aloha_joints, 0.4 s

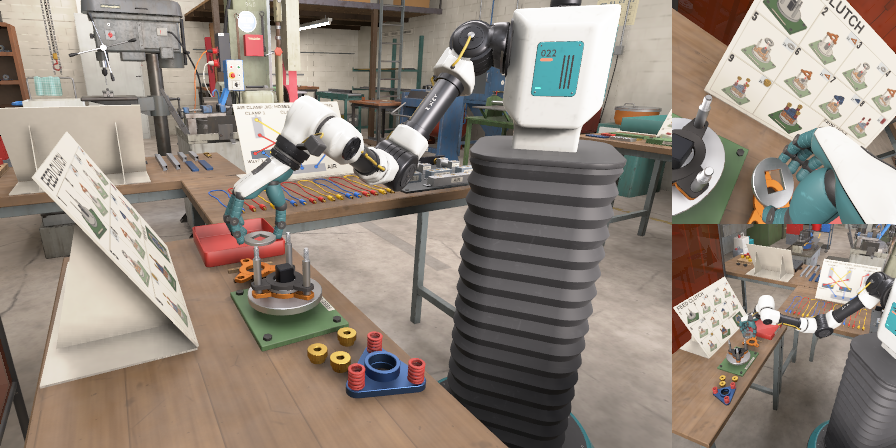R joints 26 25 88 -2 -88 43, 525 -464 97, -1 0 -100, 65 -76 0, 49, tips 15 14 124, 22 80 126, 4 75 125, -12 72 122, -28 74 109. Torso joints 396. Base. Camera 1155 -40 373, -87 -37 -33, -40 92 1
[0.458, 0.433, 1.543, -0.043, -1.536, 0.751, 0.51, 0.015, 0.014, 0.124, 0.022, 0.080, 0.126, 0.004, 0.075, 0.125, -0.012, 0.072, 0.122, -0.028, 0.074, 0.109, 0.396, 0.000, 0.000, 0.000]

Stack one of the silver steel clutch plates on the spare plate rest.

[0.285, 0.548, 1.518, 0.136, -1.289, 0.686, 0.35, 0.017, 0.037, 0.121, 0.021, 0.064, 0.123, 0.004, 0.070, 0.124, -0.012, 0.072, 0.122, -0.028, 0.074, 0.109, 0.397, 0.000, 0.000, 0.000]
